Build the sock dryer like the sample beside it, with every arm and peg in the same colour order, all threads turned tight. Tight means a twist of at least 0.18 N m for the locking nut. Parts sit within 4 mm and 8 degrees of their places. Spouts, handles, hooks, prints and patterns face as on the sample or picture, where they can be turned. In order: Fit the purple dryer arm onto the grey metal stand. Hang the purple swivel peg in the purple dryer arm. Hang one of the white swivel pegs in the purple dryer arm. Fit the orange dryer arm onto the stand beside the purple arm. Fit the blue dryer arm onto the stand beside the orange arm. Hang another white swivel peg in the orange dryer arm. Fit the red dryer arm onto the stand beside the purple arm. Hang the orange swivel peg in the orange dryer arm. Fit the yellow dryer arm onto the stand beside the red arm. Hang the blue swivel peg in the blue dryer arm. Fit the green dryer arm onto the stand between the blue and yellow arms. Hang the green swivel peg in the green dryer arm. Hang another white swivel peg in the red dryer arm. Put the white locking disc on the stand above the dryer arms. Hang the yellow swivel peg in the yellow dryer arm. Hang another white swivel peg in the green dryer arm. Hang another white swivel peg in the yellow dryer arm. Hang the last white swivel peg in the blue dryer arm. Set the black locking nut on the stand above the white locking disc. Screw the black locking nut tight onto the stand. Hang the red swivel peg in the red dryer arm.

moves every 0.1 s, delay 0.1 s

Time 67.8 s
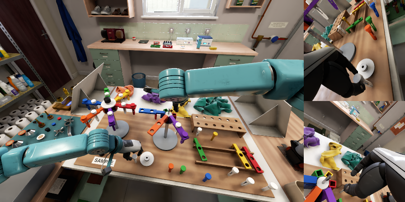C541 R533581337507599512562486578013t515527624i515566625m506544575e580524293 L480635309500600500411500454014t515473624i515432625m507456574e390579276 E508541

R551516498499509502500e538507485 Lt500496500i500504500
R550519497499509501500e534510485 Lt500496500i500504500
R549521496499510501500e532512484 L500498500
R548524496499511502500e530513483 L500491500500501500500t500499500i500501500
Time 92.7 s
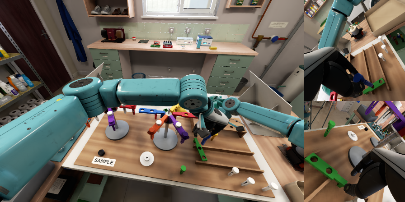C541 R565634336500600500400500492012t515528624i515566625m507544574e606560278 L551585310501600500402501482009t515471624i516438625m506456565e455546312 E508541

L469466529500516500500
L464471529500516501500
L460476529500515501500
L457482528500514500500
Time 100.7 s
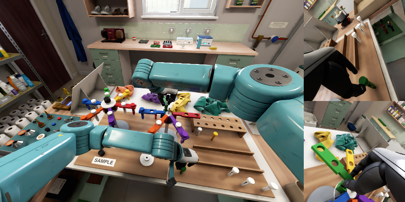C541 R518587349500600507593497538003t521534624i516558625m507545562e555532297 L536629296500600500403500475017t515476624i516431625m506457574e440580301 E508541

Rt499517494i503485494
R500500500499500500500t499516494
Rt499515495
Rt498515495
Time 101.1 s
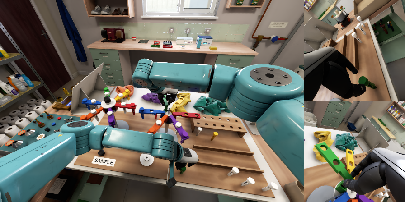C541 R518587349500600506593497538003t521534624i516559625m507545562e555532297 L536629296500600500403500475017t515476624i516431625m506457574e440580301 E508541

R500500500500499500500i502485495
R500500500500492500500t498514495
R500500500500487499500
R500500500500490499500
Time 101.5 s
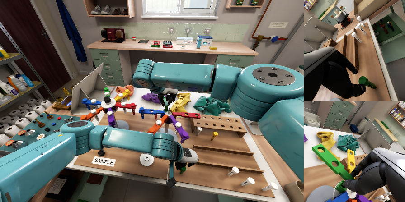C541 R518587349500600506590497544003t519534624i516560626m507545562e556532297 L536629296500600500403500475017t515476624i516431625m506457574e440580301 E508541

R500500500500496500500
L500500500
hold
hold
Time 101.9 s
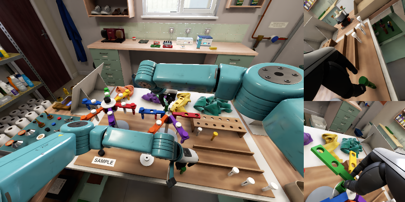C541 R518587349500600506587497550003t518534624i516560626m507545562e559531297 L536629296500600500403500475017t515476624i516431625m506457574e440580301 E508541

R500500499502499500500
R500500498504499500500t499514496e507504500
R500501498505499500500e505507501
R500502499504499500500
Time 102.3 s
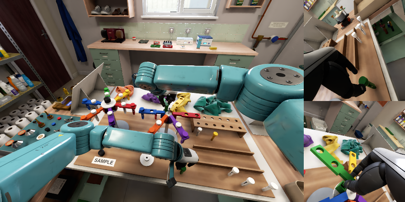C541 R518587349500599510586495551003t518534624i516559626m507545562e560532297 L536629296500600500403500475017t515476624i516431625m506457574e440580301 E508541

R500502499
R500503500501500500500
R500505500
R500506500
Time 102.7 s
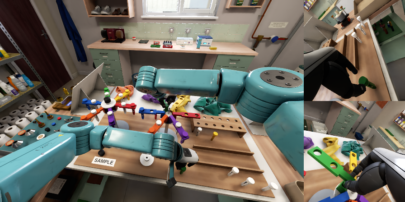C541 R518588349500599513586493551003t517534625i516559626m507545562e561534297 L536629296500600500403500475017t515476624i516431625m506457574e440580301 E508541

R500507499
R500509500
R500511500
R501500500t499514495
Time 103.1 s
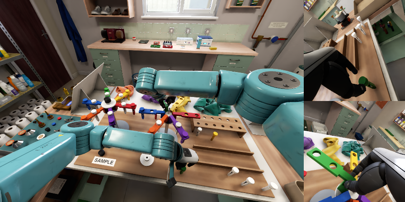C541 R518589349500599514586493551003t517534625i516559625m507545562e561535297 L536629296500600500403500475017t515476624i516431625m506457574e440581301 E508541

hold
hold
hold
hold
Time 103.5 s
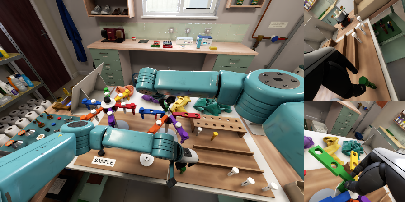C541 R518589349500599513586493551003t517534624i516559626m507545562e561535297 L536629296500600500403500475017t515476624i516431625m506457574e440580301 E508541

hold
R500500500
hold
hold
hold
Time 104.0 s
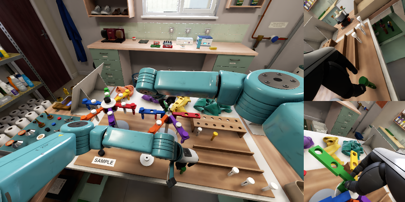C541 R518589349500599513586493551003t516534624i516559626m507545562e561535297 L536629296500600500403500475017t515476624i516431625m506457574e440580301 E508541

Rt499509497i502490496
Rt500502499i501498499
Rt500499500i500501500
Rt500499500i499501500
Rt500498500i499502500
Rt500498500i500502500
Rt500496500i500504500m500500502
Rt499497500m500497504
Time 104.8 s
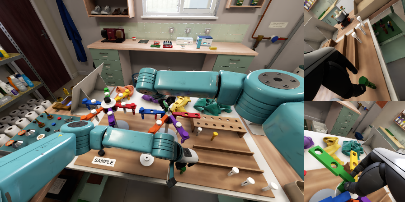C541 R518589349500599513586493551008t517531624i515562626m507545562e561535297 L536629296500600500403500475017t515476624i516431625m506457574e440580301 E508541

Rm500500505
Rt499500500m500500504
R500499500m500500507
R500495500500499500500
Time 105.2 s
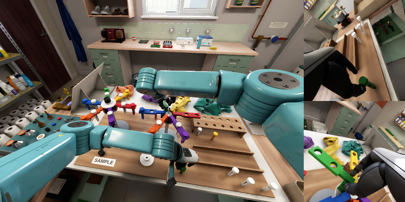C541 R518589349500599513586493551012t516528624i515566626m507544567e561535297 L536629296500600500403500475017t515476624i516431625m506457574e440580301 E508541

R500491500499498500500m499500505
R500490499498496499500
R499492499497494498500t500504500i500495500
R499494500497492497500t499505500i500494500
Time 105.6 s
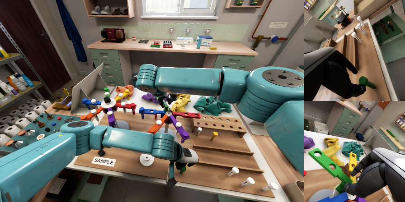C541 R518586348500599512584494554011t515528624i515566626m506543574e562533297 L536629296500600500403500475017t515476624i516431625m506457574e440580301 E508541

R499497500497491497500t499505500i500493500
R499500499497492498500t500505500i501493500
R499501499497493498500t500505500i501493500
R499501499497494498500t500505500i501493500
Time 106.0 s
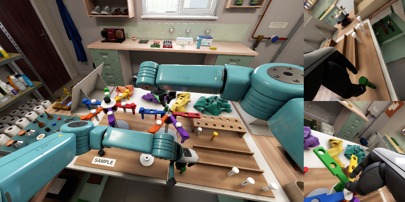C541 R517585348503600508577493564002t515534625i516558626m506543574e562531297 L536629296500600500403500475017t515476624i516431625m506457574e440580301 E508541

R498501499498496499500t500505500i501494499
R499502499499498500500t500505500
R499503499t500503499
R500505499t500505498i500497499m500500499
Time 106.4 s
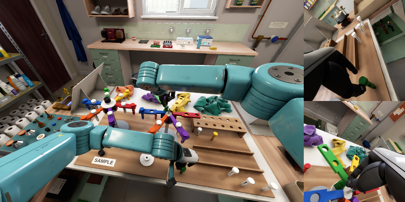C541 R517585347504600505572494569000t515539625i517550625m506543574e563531297 L536629296500600500403500475017t515476624i516431625m506457574e440580301 E508541

R499507499
R499507499m501500498
R499507499t501505499m501500498
R500509499m500500498
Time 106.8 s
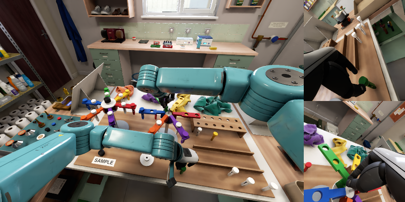C541 R517587347504600505572494569000t515539624i517550625m506544573e563533297 L536629296500600500403500475017t515476624i516431625m506457574e440580301 E508541

R500510499t501504499m500500498
R500510500i500499500m500500499
R500509500t500503499m500500501
Rt501505498i501498499m500500501
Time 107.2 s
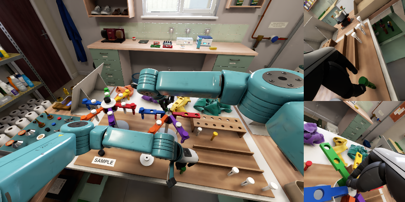C541 R517590347504600505572494569000t515539625i517550625m506544571e562534297 L536629296500600500403500475017t515476624i516431625m506457574e440581301 E508541

Ri501497499m500500499
R500503500m500500498
Rt500504499m500500498
R500504500m500500498
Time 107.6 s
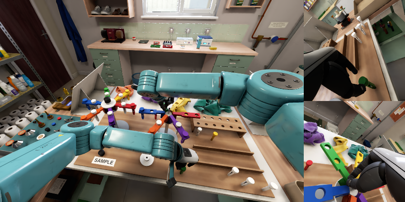C541 R517591347504600505572494569000t515540624i517551625m506544570e562535297 L536629296500600500403500475017t515476624i516431625m506457574e440581301 E508541

R501507500
R501509500
Rt501506498i501494498
Rt501511495i502489495m500500499
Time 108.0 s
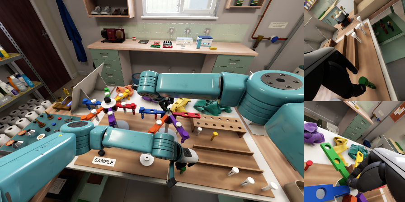C541 R517591347504600506572493569000t515540624i517551626m506544568e563535298 L536629296500600500403500475017t515476624i516431625m506457574e440581302 E508541

Rt502513494i503487494m500500497
Rt501508497i501493497
Rt500501500i498500500m500500497
Rt500501499i497501500m500501499
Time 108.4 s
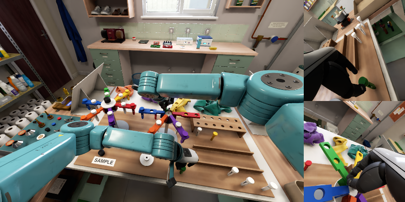C541 R517591347504600506573493568000t515541623i521549625m506544566e563535298 L536629296500600500403500475017t515476624i516431625m506457574e440581301 E508541

R500504500t500501499m500501501 L500504501
R501497500m500500502e499494500 L501510501
R500488501t500499500i500502501m500500503 L500513501
R500479501t500491501i499511502m500499504 L500512500
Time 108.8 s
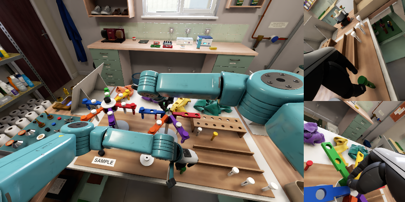C541 R517591347504600505572494569000t514539623i518551625m506544566e562534297 L536631296500600500403500475017t515476624i516431625m506457574e440581301 E508541

R506474497500499500500t500484501i498519501m500500506 L500509500
R516470493500498500500t500484501i498518500m500500506 L500505500
R529476489499496500500 L501502500t500499500
R542488485499494500500t500496500e549485489 L500501500t500495499i500504499m500500499
